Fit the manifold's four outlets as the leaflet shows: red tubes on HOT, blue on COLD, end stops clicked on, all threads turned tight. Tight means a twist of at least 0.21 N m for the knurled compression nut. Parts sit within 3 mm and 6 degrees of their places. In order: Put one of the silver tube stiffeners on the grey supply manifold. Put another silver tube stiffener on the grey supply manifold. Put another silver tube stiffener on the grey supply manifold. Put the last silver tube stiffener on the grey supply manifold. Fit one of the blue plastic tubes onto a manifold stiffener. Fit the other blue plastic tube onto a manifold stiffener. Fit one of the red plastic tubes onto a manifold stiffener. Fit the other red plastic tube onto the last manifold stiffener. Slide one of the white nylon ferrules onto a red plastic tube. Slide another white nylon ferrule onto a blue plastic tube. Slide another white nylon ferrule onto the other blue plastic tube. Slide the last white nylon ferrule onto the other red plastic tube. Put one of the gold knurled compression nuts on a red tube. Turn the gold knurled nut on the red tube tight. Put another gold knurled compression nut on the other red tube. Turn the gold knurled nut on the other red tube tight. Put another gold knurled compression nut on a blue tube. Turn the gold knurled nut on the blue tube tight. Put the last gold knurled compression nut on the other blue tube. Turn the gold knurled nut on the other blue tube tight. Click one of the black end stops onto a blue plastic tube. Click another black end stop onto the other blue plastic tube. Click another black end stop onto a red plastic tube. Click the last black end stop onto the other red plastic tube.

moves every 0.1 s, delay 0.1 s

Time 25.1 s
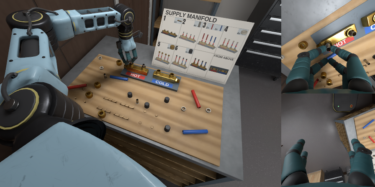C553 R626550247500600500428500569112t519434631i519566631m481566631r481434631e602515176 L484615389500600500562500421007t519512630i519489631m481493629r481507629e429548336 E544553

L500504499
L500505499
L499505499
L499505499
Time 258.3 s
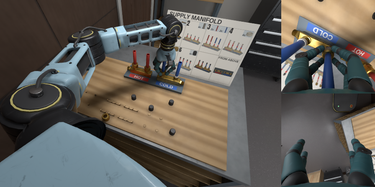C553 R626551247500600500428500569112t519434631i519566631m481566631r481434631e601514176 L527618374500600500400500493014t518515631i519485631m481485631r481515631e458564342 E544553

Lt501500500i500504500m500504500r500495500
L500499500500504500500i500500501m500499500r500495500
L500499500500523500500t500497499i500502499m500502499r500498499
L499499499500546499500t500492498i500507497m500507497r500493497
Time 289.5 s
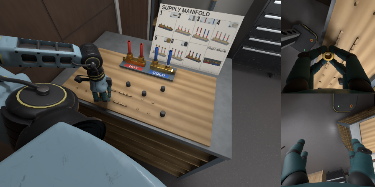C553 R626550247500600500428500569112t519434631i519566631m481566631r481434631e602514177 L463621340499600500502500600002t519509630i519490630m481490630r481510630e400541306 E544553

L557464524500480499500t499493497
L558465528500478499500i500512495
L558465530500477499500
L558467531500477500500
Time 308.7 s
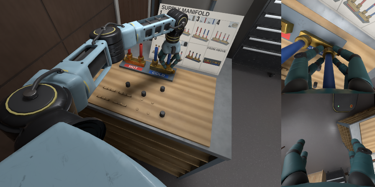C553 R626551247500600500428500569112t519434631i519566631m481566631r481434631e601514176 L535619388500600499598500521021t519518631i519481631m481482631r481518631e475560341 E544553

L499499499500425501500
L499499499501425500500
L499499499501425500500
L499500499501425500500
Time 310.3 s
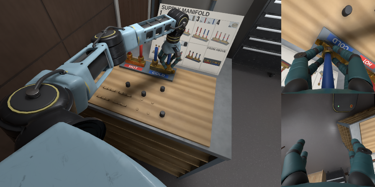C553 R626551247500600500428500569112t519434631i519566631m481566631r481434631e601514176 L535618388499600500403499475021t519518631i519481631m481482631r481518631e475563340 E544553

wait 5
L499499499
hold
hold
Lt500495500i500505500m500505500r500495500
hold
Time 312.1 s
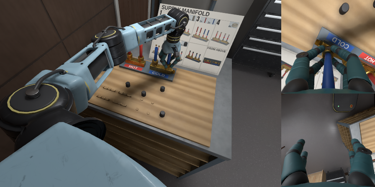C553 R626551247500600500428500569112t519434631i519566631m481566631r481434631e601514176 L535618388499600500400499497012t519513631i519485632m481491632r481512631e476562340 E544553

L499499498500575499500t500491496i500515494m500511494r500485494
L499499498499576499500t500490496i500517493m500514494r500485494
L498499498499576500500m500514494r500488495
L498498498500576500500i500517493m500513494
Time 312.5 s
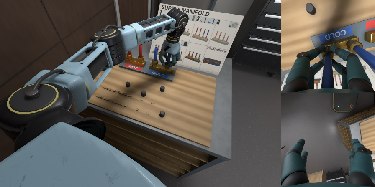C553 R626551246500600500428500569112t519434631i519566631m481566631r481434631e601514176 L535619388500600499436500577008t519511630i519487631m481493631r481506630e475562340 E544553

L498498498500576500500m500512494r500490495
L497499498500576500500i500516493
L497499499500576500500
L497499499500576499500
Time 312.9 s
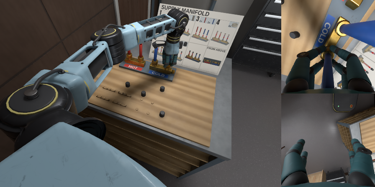C553 R626551246500600500428500569112t519434631i519566631m481566631r481434631e601514176 L535619388499600500514501599008t519511630i519487631m481493631r481507630e475561341 E544553

L497498499500575499500
L497498500500576499500
L497499500500576500500
L497499500500576500500
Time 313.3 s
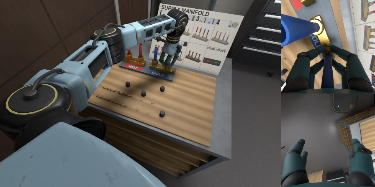C553 R626551246500600500428500569112t519434631i519566631m481566631r481434631e601514176 L535619388499600499582501557008t520511630i519487631m481493631r481507630e475561341 E544553

L498498500500576499500
L498498501500576499500
L498499501500576499500
L498499501500576499500
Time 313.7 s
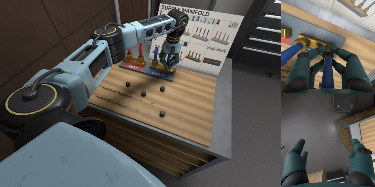C553 R626551247500600500428500569112t519434631i519566631m481566631r481434631e601514176 L535619388499600499599501488008t520511630i519487631m481493630r481507630e475560341 E544553

L499499501500576499500
L499499501500575499500
L499499500500575499500
L499499500500576500500
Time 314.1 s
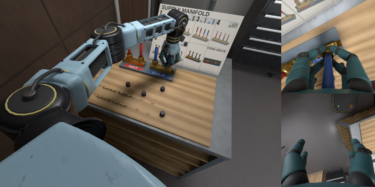C553 R626551247500600500428500569112t519434631i519566631m481566631r481434631e601514176 L535619388499600499559500419008t520511630i519487631m481493630r481507630e475560341 E544553

L499498500500576500500
L500498500500576500500t499491497i501516493m501511495r501490496
L500498499500573500500
L500499499500568500500
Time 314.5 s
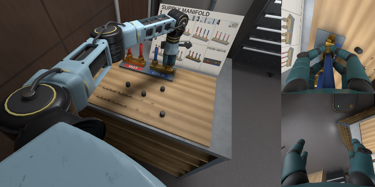C553 R626551247500600500428500569112t519434631i519566631m481566631r481434631e601514176 L535619388499600500471499404008t520511631i519487631m481493630r481507630e475559341 E544553

L500499499500549500500
hold
hold
Lt498494497i501512495m501506497r501494497
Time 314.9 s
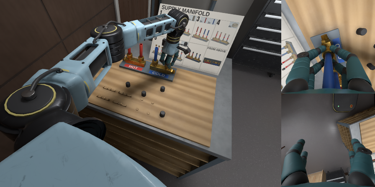C553 R626551247500600500428500569112t519434631i519566631m481566631r481434631e601514176 L535619389499600500434499425008t520511631i519487631m481493631r481507630e475559341 E544553

L499498498500501500500t498493497i501513494m501507497r501493497
Lt499492496i501515493m501509496r501491496
Lt499493497i501512495m501507497r501494497
Lt499495498i501509496m501505498r501496498
Lt500498499i500503499m500502499r500499499
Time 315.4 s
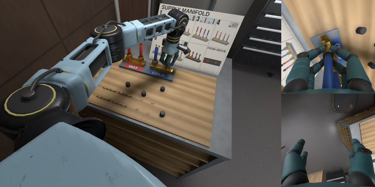C553 R626551246500600500428500569112t519434631i519566631m481566631r481434631e601514176 L535619388499600500433499425010t519513631i519486631m481492631r481508630e475559341 E544553

Lt500501500i500499500m500499500r500501500
Lt500503500i500497500m500497500r500503500
L500499498500496500500t500505500i500495500m500495500r500505500
L500499498500478500500t499506500i500494499m500490499r500511500
L500499498500456500500i500495500m500489500r500512501
L499499499500439500500t500501500i500499500m500491500r500510501
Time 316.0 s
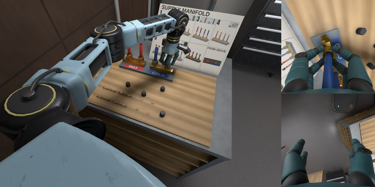C553 R626551246500600500428500569112t519434631i519566631m481566631r481434631e601514176 L536619388499600500442499418021t519518631i519481631m481485631r481514630e476559341 E544553

L499500499500431500500i500502500m500498500r500503500
L498500499501429500500i500502500m500501500r500499500
L499500499501428500500
L499499499501428500500
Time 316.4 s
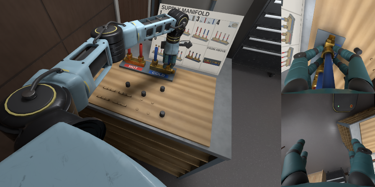C553 R626551247500600500428500569112t519434631i519566631m481566631r481434631e601514176 L535619388499600499512500401021t519518631i519482631m481481631r481520631e475560341 E544553

L499499499500427500500
L499499499500427500500
L499500499500427500500
L499500499500428500500
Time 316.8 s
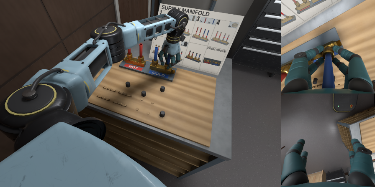C553 R626551247500600500428500569112t519434631i519566631m481566631r481434631e601514176 L535619388499600499579500439020t519518631i519482631m481482631r481518631e475560341 E544553

L499499499500428500500
L499499499501428501500
L499499499501427501500
L499499499500427501500
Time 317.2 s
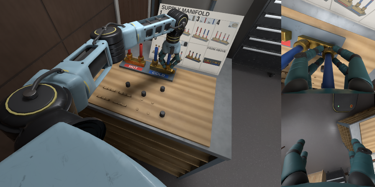C553 R626551247500600500428500569112t519434631i519566631m481566631r481434631e601514176 L535619388500600499600500503020t519518631i519482631m481482631r481518631e475560341 E544553

L499499499500427500500
L499499499500427500500
L499499499501428500500
L499500499501428500500
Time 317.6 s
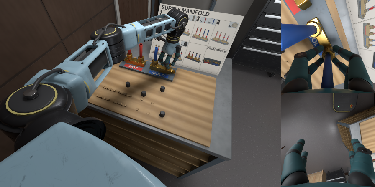C553 R626551247500600500428500569112t519434631i519566631m481566631r481434631e601514176 L535619388500600499567501574020t519518631i519482631m481482631r481518631e475561341 E544553

L499500498500428500500
L499500498500427500500
L499499498500427500500
L499499499500427500500
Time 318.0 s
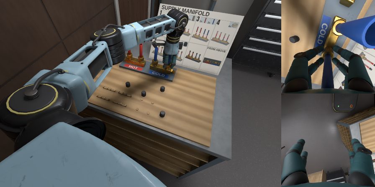C553 R626551247500600500428500569112t519434631i519566631m481566631r481434631e601514176 L535619388500600500495500600020t519518631i519482631m481482631r481518631e475561341 E544553

L499499499500428500500
L499499499500428500500
L499499499500431500500
L499499499500449500500
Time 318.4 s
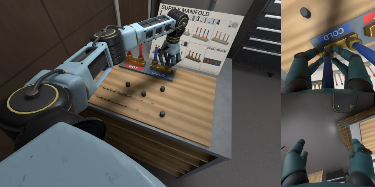C553 R626551247500600500428500569112t519434631i519566631m481566631r481434631e601514176 L535619388499600500425500566020t519518631i519482631m481482631r481518631e475562341 E544553

hold
L499500499500488500500
hold
hold
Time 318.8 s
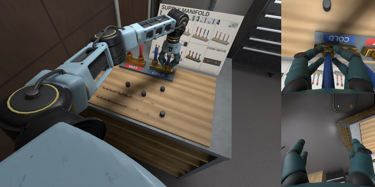C553 R626551247500600500428500569112t519434631i519566631m481566631r481434631e601514176 L535619388499600500404499528020t519518631i519482631m481482631r481518631e475562340 E544553

hold
Lt500496500i500505500m500504500r500496500
hold
Lt500496500i500505500m500504500r500496500
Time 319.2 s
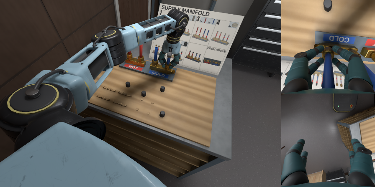C553 R626551247500600500428500569112t519434631i519566631m481566631r481434631e601514176 L535619388499600500404499527015t519516631i519485631m481484631r481516631e476562340 E544553

Lt500496500i500505500m500504500r500496500
L498499499500501500500t500496500i500501500m500504500r500496500
L498499499500505500500t500496500i500499500m500504500r500495500
L498499499500524500500t499500500i500502499m500501500r500499500
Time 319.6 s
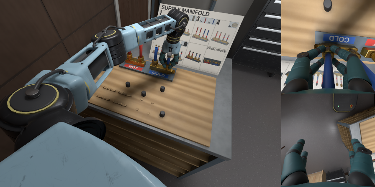C553 R626551247500600500428500569112t519434631i519566631m481566631r481434631e601514176 L535619388499600500404499528010t519512631i519485632m481487631r481513631e475562341 E544553

L499499499500545500500t500497499i500510497m500506498r500494498
L499499499500563500500t500495497i500515494m500511495r500490495
L499499499500571500500t500494497m500511495r500489495
L499499499500574500500t500494497i500513494m500511495r500489495
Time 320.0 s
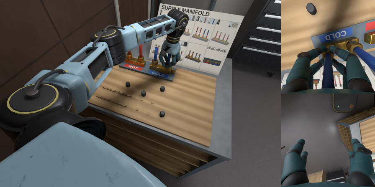C553 R626551247500600500428500569112t519434631i519566631m481566631r481434631e601514176 L535619388499600500427499568005t519510630i519489631m481490630r481510630e475562340 E544553

L498499499500575499500t500493497i500513494m500512495r500488495
L498499499500576499500
L498498499500576500500m500511495r500489495
L498498499500576500500
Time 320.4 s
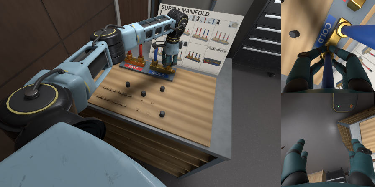C553 R626551246500600500428500569112t519434631i519566631m481566631r481434631e601514176 L535619388500600500511500599004t519509629i519489630m481491630r481510630e475561341 E544553

L498498499500576500500
L498498499500576500500
L498498499500574500500
L498498500500564500500
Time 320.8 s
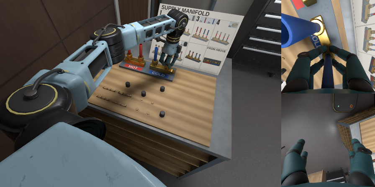C553 R626551246500600500428500569112t519434631i519566631m481566631r481434631e601514176 L535619388499600500574501567003t519509629i519490630m481491630r481510630e475561341 E544553

L498498500500553499500
L498498500500544499500
L499498500500540499500
L499498500500539500500
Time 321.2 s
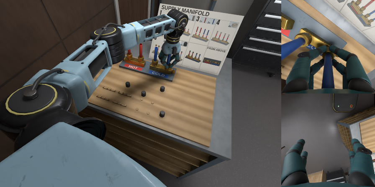C553 R626551246500600500428500569112t519434631i519566631m481566631r481434631e601514176 L535619388500600500599500514003t519509629i519490630m481491630r481510630e475561341 E544553

L499498499500538500500
L499498499500533500500
L499498499500528500500
L499498500500523500500t499496498i500511496m500508496r500491496
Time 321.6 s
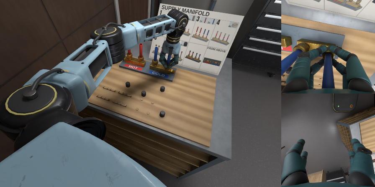C553 R626551246500600500428500569112t519434631i519566631m481566631r481434631e601514176 L535619388499600499597501475003t520509629i519490630m481491630r481510630e475560341 E544553

L499498499500521500500t499497499i500509497m500507497r500492497
L499498499500521500500t499496498i500511495m500508496r500491496
L499498499500521499500t499494498i500512495m500510496r500489495
L499498499500521499500i500513494m500510495r500488494
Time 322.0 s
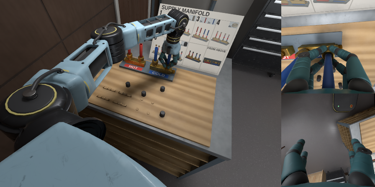C553 R626551246500600500428500569112t519434631i519566631m481566631r481434631e601514176 L535619388499600500587500450003t519509629i519490630m481491630r481511630e475560341 E544553

L499498499500521500500m500510495
L499498499500521500500
L499498499500520500500
L499498499500517500500
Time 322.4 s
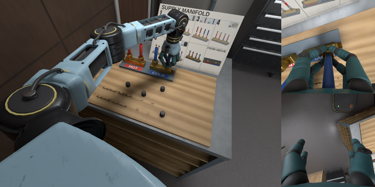C553 R626551247500600500428500569112t519434631i519566631m481566631r481434631e601514176 L535619388499600500575500434002t519508629i519490630m481492629r481511630e475560341 E544553

L499498499500513500500
L499498499500509500500
L499498499500508500500
L499498499500507500500
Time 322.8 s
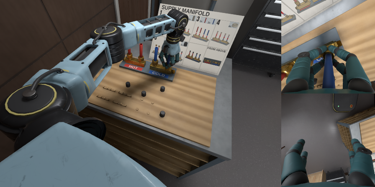C553 R626551247500600500428500569112t519434631i519566631m481566631r481434631e601514176 L535619388499600500565500424002t520508629i519490630m481494629r481511630e475560341 E544553

L499498499500508500500
L500498499500507500500
L500498499500508500500
L500498499500507500500
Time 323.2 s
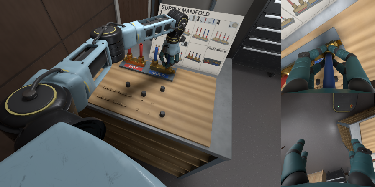C553 R626551247500600500428500569112t519434631i519566631m481566631r481434631e601514176 L535619388499600500559500419002t520507629i519490630m481495628r481510630e475560341 E544553

L500498499500507500500
L499499499500500500500
hold
hold
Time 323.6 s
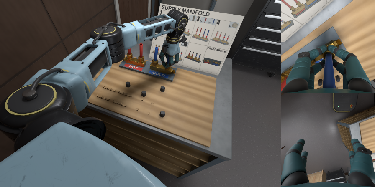C553 R626551247500600500428500569112t519434631i519566631m481566631r481434631e601514176 L535619389500600500556500417001t520507629i519490630m481495628r481510630e475560341 E544553

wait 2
Lt499496498
Lt499499499i500509496m500502498r500492497
Lt499507501i500499499m500492501r500502500
L500497499t498515502i500489500m500483502r500512501
L500488499t498516502i500487501m500481503r500514501
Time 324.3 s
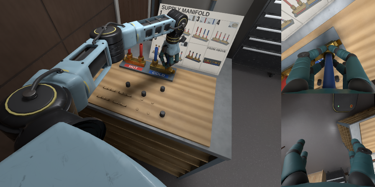C553 R626551247500600500428500569112t519434631i519566631m481566631r481434631e601514176 L535619389500600500558500418005t521510629i519488630m481493628r481512630e475560341 E544553

L500475498t499515501i500488501m500482502r500514501
L499459498t499506501i500494501m500492501r500507501
L499446498t499501500m500498500r500502500
L498443499i500499500
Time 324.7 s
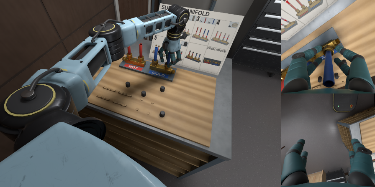C553 R626551247500600500428500569112t519434631i519566631m481566631r481434631e601514176 L535611388500600500557500418033t519526631i519476631m481475631r481525631e474556341 E544553

L498446498r500499500
L498454494t500499500
L496463487500501500500
L494473475500503500500
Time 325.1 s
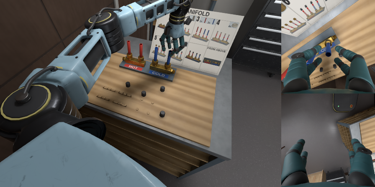C553 R626551247500600500428500569112t519434631i519566631m481566631r481434631e601514176 L535595388500600500557500418032t518524631i519476631m481475631r481524631e474550342 E544553

L490484463500506500500
L487499451499509500500
L484512442499512500500
L483523437499515500500
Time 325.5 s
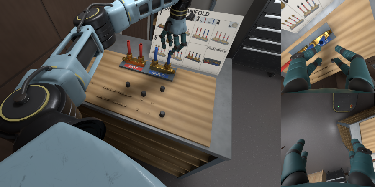C553 R626551247500600500428500569112t519434631i519566631m481566631r481434631e601514176 L533590377500600501552501414032t518524631i519476631m481475631r481524631e463551343 E544553

L483530435499516501500
L483535436498516501500
L484538437498516501500
L484540438498516500500
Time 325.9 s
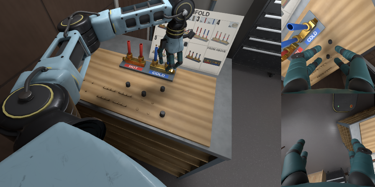C553 R626551247500600500428500569112t519434631i519566631m481566631r481434631e601514176 L528599357500600502537502407032t518524631i519476631m481476631r481524631e452555343 E544553

L485542439498516500500
L485543440498516500500
L485543442498515500500
L486540447499513500500
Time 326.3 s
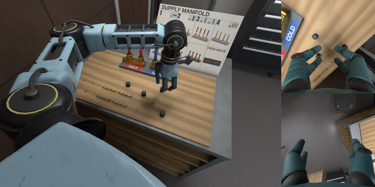C553 R626551247500600500428500569112t519434631i519566631m481566631r481434631e601514176 L524611341500600501522501402032t518524631i519476631m481476631r481524631e447558342 E544553

L488535454499510500500
L491529464
L494522475
L496513485
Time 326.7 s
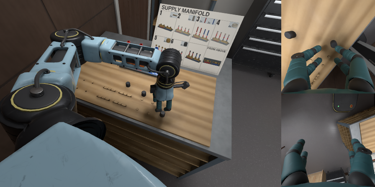C553 R626551247500600500428500569112t519434631i519566631m481566631r481434631e601514176 L520623325500600501510501400032t518524631i519476631m481476631r481524631e446564341 E544553

hold
hold
L499501499
hold
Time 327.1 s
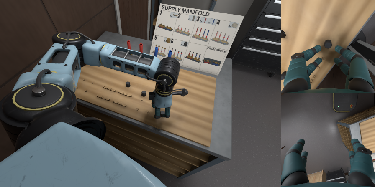C553 R626551247500600500428500569112t519434631i519566631m481566631r481434631e601514176 L520626322500600500509500400032t518524631i519476631m481476631r481524631e446564340 E544553

hold
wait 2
L499505499
L498510499
L498515499
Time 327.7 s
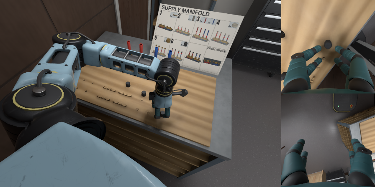C553 R626551247500600500428500569112t519434631i519566631m481566631r481434631e601514176 L519627322500600500509500400032t518524631i519476631m481476631r481524631e446565340 E544553

L499516500
L499514500
L499511500
L499506499
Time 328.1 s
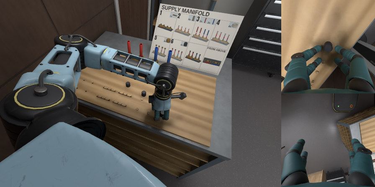C553 R626551247500600500428500569112t519434631i519566631m481566631r481434631e601514176 L519632322500600500509500400032t518524631i519476631m481476631r481524631e446566340 E544553

hold
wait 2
Lt500494500i500506500m500505500r500494500
Lt500488500i500512500m500512500r500488500
Lt500488500i500512500r500488500
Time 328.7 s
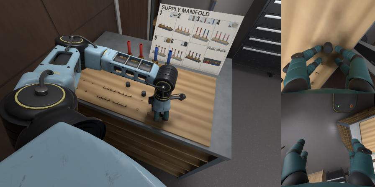C553 R626551247500600500428500569112t519434631i519566631m481566631r481434631e601514176 L519633322500600500509500400026t518521631i519478631m481478631r481522631e446567340 E544553

Lt500499499i500503499m500502499r500497499
Lt500494496i500513494m500509496r500491495
Lt500486493i500524488m500518491r500482490
L499498500t500482492i500528486m500523488r500478488
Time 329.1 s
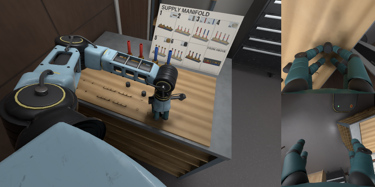C553 R626551247500600500428500569112t519434631i519566631m481566631r481434631e601514176 L519633322500600500509500400018t518517630i519483631m481488629r481511629e446567340 E544553

L500491503m500516491r500485491
L500482508t500481492i500528486m500515492r500485492
L502473522500496500500e497485503
L504466535500492500500
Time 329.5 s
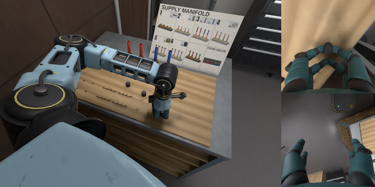C553 R626551247500600500428500569112t519434631i519566631m481566631r481434631e601514176 L520630324500600500509500400016t518516630i519483631m481494626r481505626e445565340 E544553

L507460548500486500500
L508456555500482500500
L509454559500479500500
L509454560500478500500
